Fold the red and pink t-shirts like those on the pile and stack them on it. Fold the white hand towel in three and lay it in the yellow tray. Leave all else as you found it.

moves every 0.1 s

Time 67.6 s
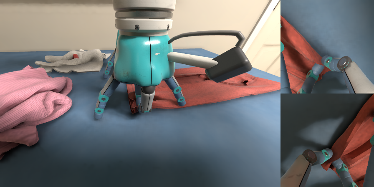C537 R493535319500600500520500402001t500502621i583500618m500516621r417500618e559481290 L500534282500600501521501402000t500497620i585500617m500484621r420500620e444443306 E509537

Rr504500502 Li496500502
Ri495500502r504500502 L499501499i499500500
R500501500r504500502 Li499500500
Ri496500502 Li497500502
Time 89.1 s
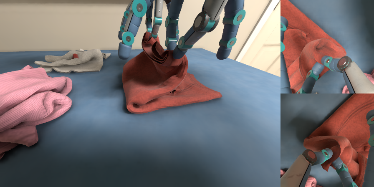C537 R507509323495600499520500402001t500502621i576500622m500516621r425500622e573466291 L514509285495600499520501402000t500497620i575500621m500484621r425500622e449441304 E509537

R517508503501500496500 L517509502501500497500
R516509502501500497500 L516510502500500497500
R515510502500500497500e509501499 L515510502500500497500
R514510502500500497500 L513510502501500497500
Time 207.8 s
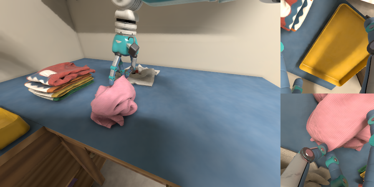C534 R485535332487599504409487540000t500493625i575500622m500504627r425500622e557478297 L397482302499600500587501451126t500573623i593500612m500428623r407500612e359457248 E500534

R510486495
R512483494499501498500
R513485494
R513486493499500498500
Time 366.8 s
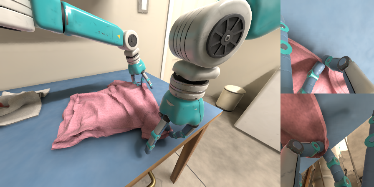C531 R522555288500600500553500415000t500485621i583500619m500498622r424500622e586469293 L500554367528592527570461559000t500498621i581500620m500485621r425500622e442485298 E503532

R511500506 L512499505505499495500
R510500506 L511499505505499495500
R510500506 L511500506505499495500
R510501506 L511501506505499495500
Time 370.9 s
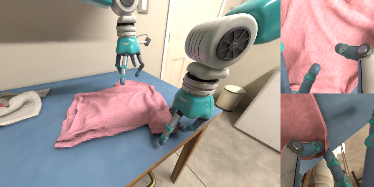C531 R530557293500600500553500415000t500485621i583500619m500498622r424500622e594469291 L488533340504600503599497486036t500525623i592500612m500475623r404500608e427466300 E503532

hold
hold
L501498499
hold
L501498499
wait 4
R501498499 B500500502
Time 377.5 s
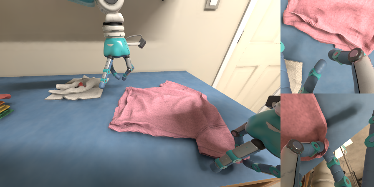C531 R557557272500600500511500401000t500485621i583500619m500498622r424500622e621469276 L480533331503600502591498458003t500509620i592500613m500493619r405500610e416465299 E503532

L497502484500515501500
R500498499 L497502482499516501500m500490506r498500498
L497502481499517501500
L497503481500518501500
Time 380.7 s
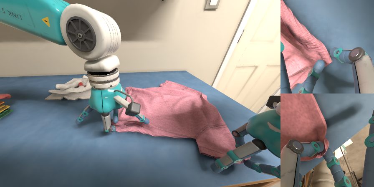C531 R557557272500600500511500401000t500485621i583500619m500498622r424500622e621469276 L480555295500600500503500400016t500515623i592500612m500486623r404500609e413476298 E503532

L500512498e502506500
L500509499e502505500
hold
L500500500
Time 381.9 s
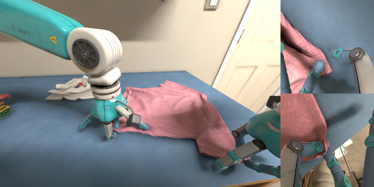C531 R557557272500600500511500401000t500485621i583500619m500498622r424500622e621469276 L480560295500600500503500400016t500515623i592500612m500486623r404500609e415479298 E503532

L500501499
L500501499
L500501499
L500501499
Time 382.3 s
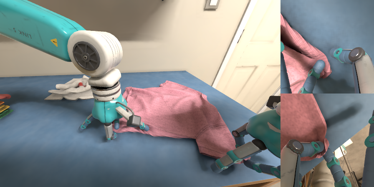C531 R557557272500600500511500401000t500485621i583500619m500498622r424500622e621469276 L480560295500600500503500400015t500515623i592500612m500486623r404500609e415479298 E503532

L500501499m500499500
hold
hold
Lt500495500m500503501
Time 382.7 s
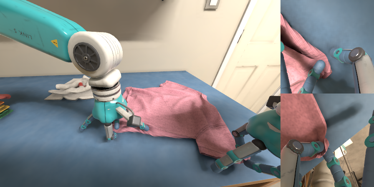C531 R557557272500600500511500401000t500485621i583500619m500498622r424500622e621469276 L480561295500600500503500400015t500515623i592500612m500486622r404500609e415480298 E503532

hold
Lt500495500m500503501
Lt500495500m500505500
Lt500495500m500501500
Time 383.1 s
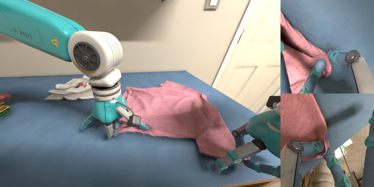C531 R557557272500600500511500401000t500485621i583500619m500498622r424500622e621469276 L480560295500600500503500400007t500509623i592500612m500489623r404500609e415479298 E503532

Lt500495500m500499500
Lt500495500
Lt500495500
Lt500495500
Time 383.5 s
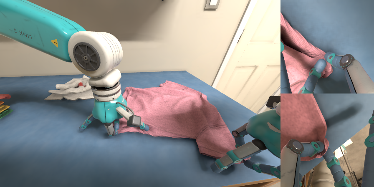C531 R557557272500600500511500401000t500485621i583500619m500498622r424500622e621469276 L480561295500600500503500400001t500504623i592500612m500489623r404500609e415480298 E503532

L500501499t500495497m500507497
L500502499t500486489i502500499m500521487r504500503
Lt500478481i499500501m500532475r505500504
Lt500477480i496500503m500532472r505500504
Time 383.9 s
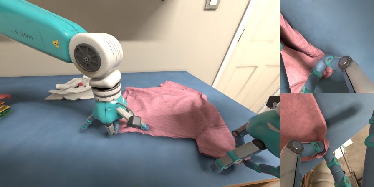C531 R557557272500600500511500401000t500485621i583500619m500498622r424500622e621469276 L481561295500600500503500400000t500499621i593500612m500492621r407500611e415480298 E503532

Li494500504r505500504
Li494500504r505500504
L499501499i494500504m500531473r506500504
Li494500504r506500504
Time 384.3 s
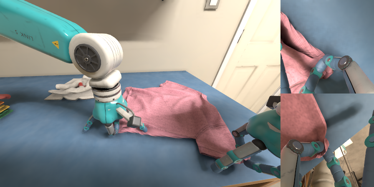C531 R557557272500600500511500401000t500485621i583500619m500498622r424500622e621469276 L481561295500600500503500400000t500499621i587500616m500492621r411500615e415480298 E503532

Li494500503r506500504
Li495500503r506500503
L500501498500500500500i496500502r506500503
Li495500502r506500503
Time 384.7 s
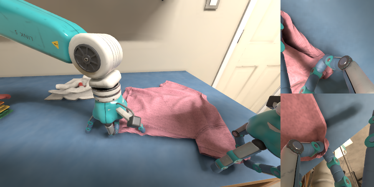C531 R557557272500600500511500401000t500485621i583500619m500498622r424500622e621469276 L481561295500600500503500400000t500499621i581500620m500492621r420500619e415480298 E503532

Li497500502r505500503
Li496500502r504500502
hold
Li498500501
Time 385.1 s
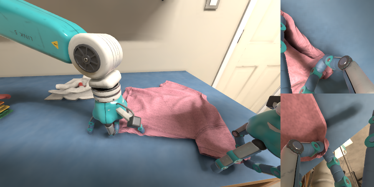C531 R557557272500600500511500401000t500485621i583500619m500498622r424500622e621469276 L481561295500600500503500400000t500499621i578500621m500492621r424500622e415480298 E503532

hold
L499501499
L499497498
L499492498
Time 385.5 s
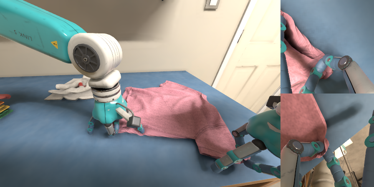C531 R557557272500600500511500401000t500485621i583500619m500498622r424500622e621469276 L480561295500600500503500400000t500499621i578500621m500493621r425500622e414480298 E503532

L499488498
L499488496i499500500
L498489494500499500500
L497490494500498500500i499500500
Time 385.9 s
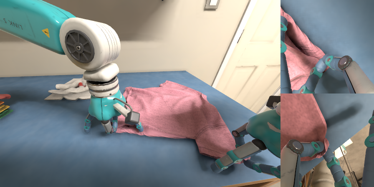C531 R557557272500600500511500401000t500485621i583500619m500498622r424500622e621469276 L480557293500600500503500400000t500499621i576500622m500493621r425500622e413477298 E503532

L497491492500497500500i499500500
L496493488500497500500t500478480
L495493485500497500500
L494494484500497500500t500479481i499500500m500530474
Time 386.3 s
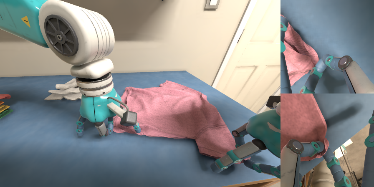C531 R557557272500600500511500401000t500485621i583500619m500498622r424500622e621469276 L478554289500600500507500400000t500499621i575500622m500493621r425500622e412476298 E503532

L493495482500497500500t500485487i495500502m500523483r505500502
L492496479500497500500t500492493i494500502m500514491r506500502
L494497484t500498497i494500502m500505497r506500502
Lt500502500i499500501m500498501r501500500
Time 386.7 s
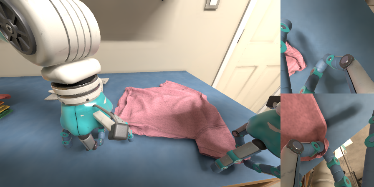C531 R557557272500600500511500401000t500485621i583500619m500498622r424500622e621469276 L476552282500600500511500401000t500501621i571500623m500493621r429500624e410476297 E503532

Lt500505502i526500485m500496503r474500485
hold
Lt500502501m500499502
Li509500493m500502500
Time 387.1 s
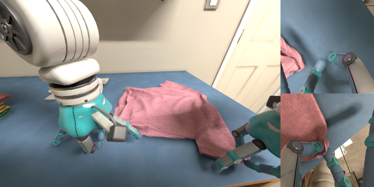C531 R557557272500600500511500401000t500485621i583500619m500498622r424500622e621469276 L475552281500600500511500401003t500506623i593500611m500489623r407500611e410476297 E503532

Lt500499500m500504500
Lm500504500
Lt500502500m500504500
Lt500500499m500503499
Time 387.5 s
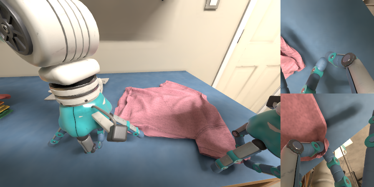C531 R557557272500600500511500401000t500485621i583500619m500498622r424500622e621469276 L476552281500600500511500401000t500505623i596500609m500492624r404500609e410476297 E503532

Lt500489493i497500502m500517489r501500501
Lt500479485i495500504m500528476r504500503
L500499500t500479484m500528474
L500499504t500491492i499500501m500516486r502500501
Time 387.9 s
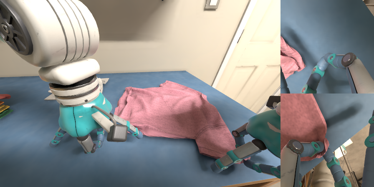C531 R557557272500600500511500401000t500485621i583500619m500498622r424500622e621469276 L476552281500600500511500401000t500503621i592500612m500496622r408500612e410476297 E503532

L501499508500501500500t500509499i503500498m500494498r497500498
L503498511500502500500t500519502i504500497m500482502r496500496
L504497512500503500500t500519502i503500497m500481503
L504498515501503501500t500512502
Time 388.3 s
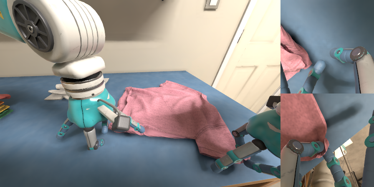C531 R557557272500600500511500401000t500485621i583500619m500498622r424500622e621469276 L476552286500600500509500400021t500518622i595500609m500484622r405500609e410475298 E503532

L504498517501503501500t500504501m500493502
L505498518500503500500m500498501r500500501
L506500518500503500500
L506505517500502500500t500499500m500501500r500500501
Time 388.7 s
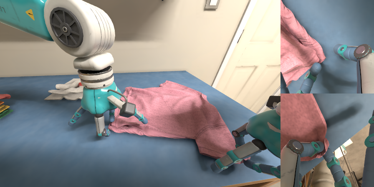C531 R557557272500600500511500401000t500485621i583500619m500498622r424500622e621469276 L478552294499600500504500400032t500522623i596500608m500477624r404500608e412474298 E503532

L505508514
L503510507
L501510502t500499500m500501499r499500499
L501509500
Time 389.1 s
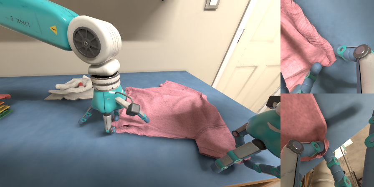C531 R557557272500600500511500401000t500485621i583500619m500498622r424500622e621469276 L480557298499600500503500400030t500521623i596500608m500478623r405500610e414477298 E503532

L501507499m500501500
L500504499
hold
hold
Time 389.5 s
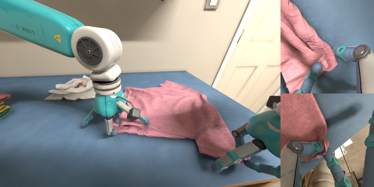C531 R557557272500600500511500401000t500485621i583500619m500498622r424500622e621469276 L480559298500600500503500400028t500521623i596500608m500479623r405500609e414479298 E503532

hold
hold
L500500499
L500501499
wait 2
L500500499
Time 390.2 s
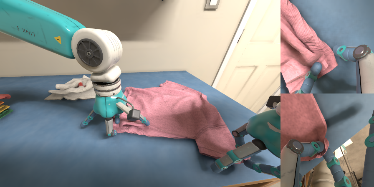C531 R557557272500600500511500401000t500485621i583500619m500498622r424500622e621469276 L480560298499600500503500400028t500521623i596500608m500479623r405500609e414479298 E503532

hold
L500500500
hold
L500500499
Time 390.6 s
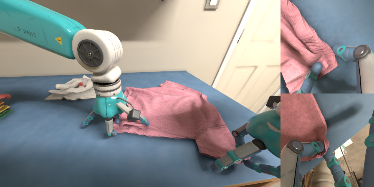C531 R557557272500600500511500401000t500485621i583500619m500498622r424500622e621469276 L480560298499600500503500400028t500521623i596500608m500480623r405500609e414479298 E503532

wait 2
Lt500495500m500505500r499500499
hold
Lt500495500m500505500
Lt500495500m500506500
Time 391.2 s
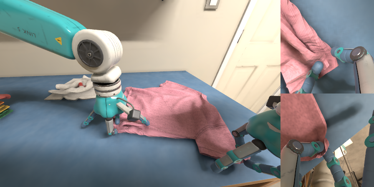C531 R557557272500600500511500401000t500485621i583500619m500498622r424500622e621469276 L480560298499600500503500400020t500516623i596500608m500483623r405500610e414479298 E503532

Lt500495500
L499501499t500495500m500506500
Lt500495500m500506500
Lt500495500m500504500
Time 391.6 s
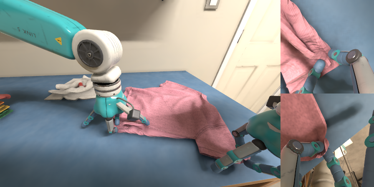C531 R557557272500600500511500401000t500485621i583500619m500498622r424500622e621469276 L480560298500600501503501400010t500511623i596500608m500487624r405500610e414479298 E503532

Lt500495500m500500499
Lt500495500
Lt500495500
L500501498t500495500
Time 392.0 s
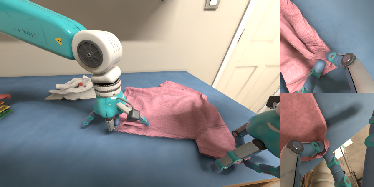C531 R557557272500600500511500401000t500485621i583500619m500498622r424500622e621469276 L480560298500600501503501400005t500506624i596500608m500487623r405500610e414479298 E503532

L500501498t500494500m500499501
Lt500493496m500509496r499500499
Lt500483488i498500502m500524486r501500501
Lt500476479i496500503m500535473r504500503
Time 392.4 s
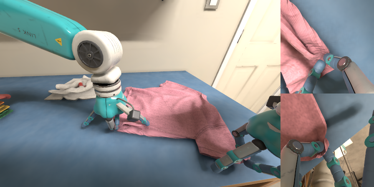C531 R557557272500600500511500401000t500485621i583500619m500498622r424500622e621469276 L480560298500600501503501400000t500501623i596500608m500488622r406500610e414480298 E503532

L500501499t500475478i495500504m500535471r506500505
Li495500504r506500505
L500501498i495500504m500534472r505500504
Li495500504r505500503
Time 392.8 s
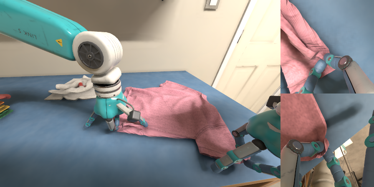C531 R557557272500600500511500401000t500485621i583500619m500498622r424500622e621469276 L480561298500600500503500400000t500499622i590500613m500493619r412500615e414480298 E503532

L499501499t500477480i494500504m500529476
Li494500504r502500501
L499501499i494500503r505500503
Li494500503r506500503
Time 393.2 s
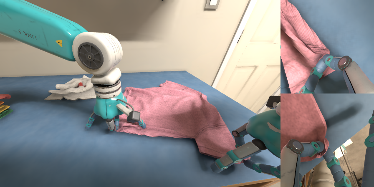C531 R557557272500600500511500401000t500485621i583500619m500498622r424500622e621469276 L480561298500600500503500400000t500499622i584500617m500493619r416500618e414480298 E503532

Li495500503
hold
Li497500502r504500502
Li496500502
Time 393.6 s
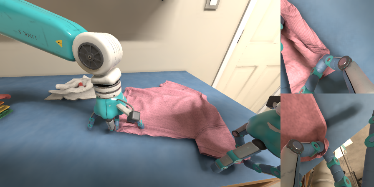C531 R557557272500600500511500401000t500485621i583500619m500498622r424500622e621469276 L480561298500600500503500400000t500499622i580500619m500493619r422500621e414480298 E503532

Li495500502
Li496500502
hold
hold
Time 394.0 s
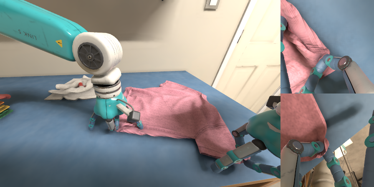C531 R557557272500600500511500401000t500485621i583500619m500498622r424500622e621469276 L480561298500600500503500400000t500499622i577500621m500493619r424500622e414480298 E503532

hold
L499497498
L498492496
L498488495
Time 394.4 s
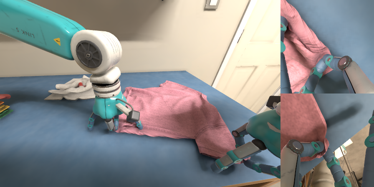C531 R557557272500600500511500401000t500485621i583500619m500498622r424500622e621469276 L480560297500600500503500400000t500500622i576500622m500493619r424500622e414479298 E503532

L498486495
L499487495
L499488496
L499492497
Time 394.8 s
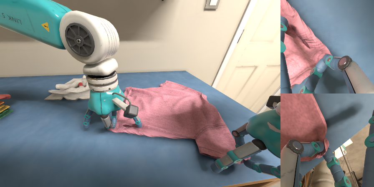C531 R557557272500600500511500401000t500485621i583500619m500498622r424500622e621469276 L479555295500600500503500400000t500500622i576500622m500493619r424500622e412476298 E503532

hold
Lt500478480
hold
L500499499501500500500t500485485i503500499m500522482r497500498
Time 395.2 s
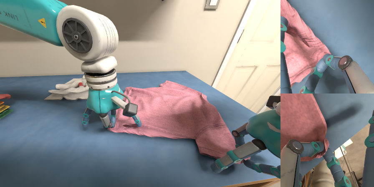C531 R557557272500600500511500401000t500485621i583500619m500498622r424500622e621469276 L479554295500600500504500400000t500500622i576500622m500494619r424500622e412476298 E503532

L500498499502501500500t500505496i511500494m500501496r489500494
L501498500503502500500t500523501i515500491m500479503r485500491
L502498502504502500500t500526502i514500491m500473505r486500491
L504499504505502499500t500524503i512500491r489500492
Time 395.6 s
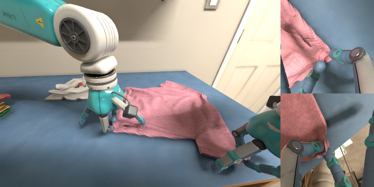C531 R557557272500600500511500401000t500485621i583500619m500498622r424500622e621469276 L479554296500600504501504400023t500518622i588500615m500482621r412500615e413475298 E503532

L505501506504502499500i508500494r492500494
L504504505503501500500t500505500m500495501
L501508502
L500510499
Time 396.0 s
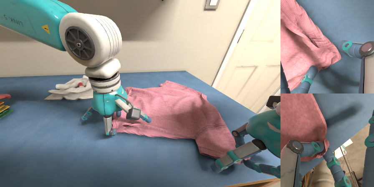C531 R557557272500600500511500401000t500485621i583500619m500498622r424500622e621469276 L481556298500600509500509400049t500531623i596500608m500469623r404500609e414476299 E503532

L500510499m500501500
L500506500t500499500
hold
Lm500501500
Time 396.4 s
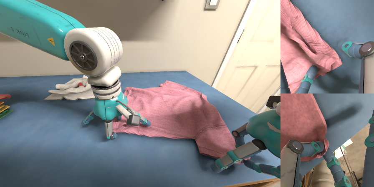C531 R557557272500600500511500401000t500485621i583500619m500498622r424500622e621469276 L481559298500600509500509400047t500530623i596500608m500470623r404500609e415479298 E503532

hold
hold
L500499499
L500500499
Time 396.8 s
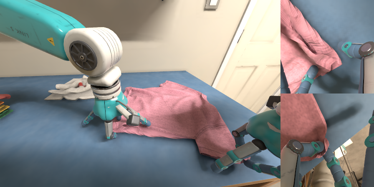C531 R557557272500600500511500401000t500485621i583500619m500498622r424500622e621469276 L481559298500600509500509400046t500530623i596500608m500470623r404500609e415479298 E503532

L500501499
L500502499
L500502500
L500502500
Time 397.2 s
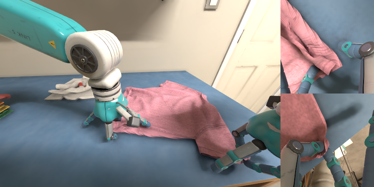C531 R557557272500600500511500401000t500485621i583500619m500498622r424500622e621469276 L481560298500600509500509400046t500530623i596500608m500470623r404500609e415479298 E503532

hold
hold
L500501500
hold
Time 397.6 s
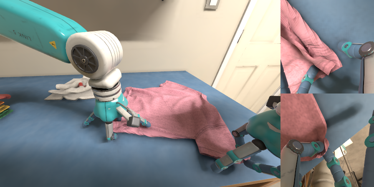C531 R557557272500600500511500401000t500485621i583500619m500498622r424500622e621469276 L481560298500600508500508400046t500530623i596500608m500470623r404500609e415479298 E503532

Lt500500501
hold
hold
hold
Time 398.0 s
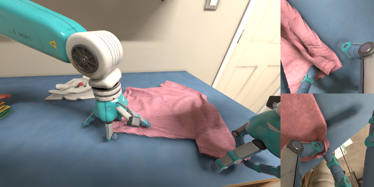C531 R557557272500600500511500401000t500485621i583500619m500498622r424500622e621469276 L481560298500600508500508400046t500529623i596500608m500470623r404500609e415479299 E503532

Lt500495500m500505500
hold
Lt500495500m500505500
L500502501t500495500m500505500
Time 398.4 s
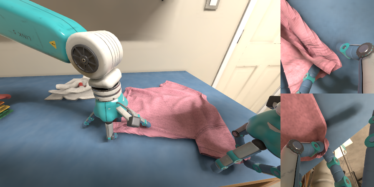C531 R557557272500600500511500401000t500485621i583500619m500498622r424500622e621469276 L481560298500600508500508400039t500527623i596500608m500475623r404500609e415479299 E503532

Lt500495500m500505500
Lt500494500m500505500
L500501502t500494500m500505500
Lt500493499m500505500
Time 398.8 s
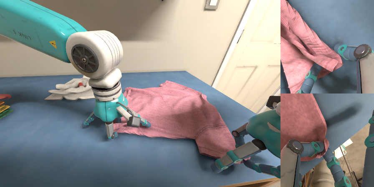C531 R557557272500600500511500401000t500485621i583500619m500498622r424500622e621469276 L481560298500600508500508400031t500523624i596500608m500479623r404500609e415479299 E503532

Lt500493500m500505500
Lt500494500m500506500
Lt500494500m500506500
Lt500493499m500506499
